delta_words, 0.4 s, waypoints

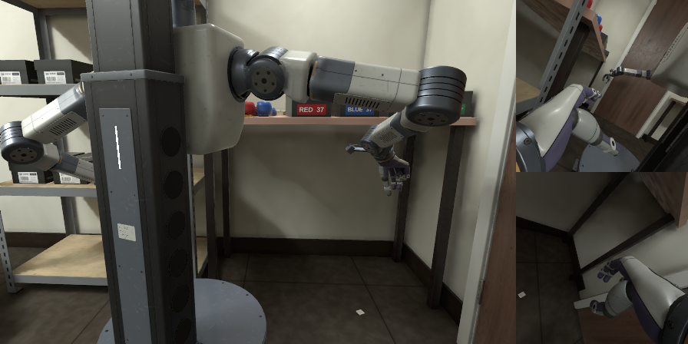R 468 274 984, 21 98 -3, 71 -13 69, 46, tips 15 16 124, 24 78 125, 6 78 125, -10 41 66, -21 39 60. L -386 260 1004, 63 24 -74, -77 34 -54, 96, tips 15 12 123, 21 -106 124, 4 -106 125, -13 -107 122, -28 -104 102. Base. Camera 854, 0 21 98, 100 0 0

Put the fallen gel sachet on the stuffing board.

R left 74 down 31 away 8 tipaway 3 cw 18 tipleft 12 open 1t500500500i500500500r500500499l500500500 L down 3 B500500500
